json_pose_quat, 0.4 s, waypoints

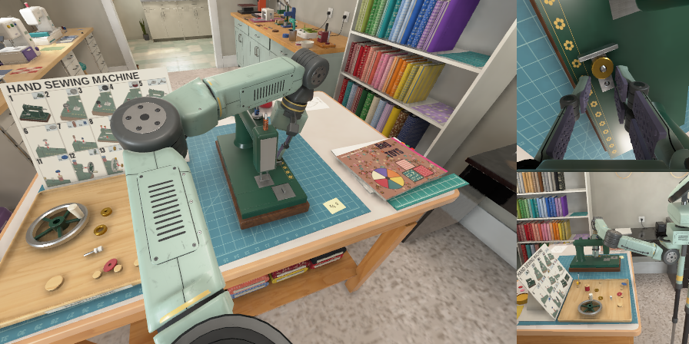R 712 -221 84, 7 26 -96, 27 92 27, 29. Base. Head -17 43. Camera 236 -25 481, 70 -22 -68, -30 -96 0
{"arm": {"position": [0.712, -0.221, 0.084], "rotation": [0.018, 0.141, 0.980, 0.136], "gripper": 0.029}, "base": [0.000, 0.000, 0.000], "head": [-0.300, 0.752]}

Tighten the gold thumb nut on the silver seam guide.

{"arm": {"position": [0.700, -0.215, 0.085], "rotation": [0.008, 0.047, 0.990, 0.132]}}
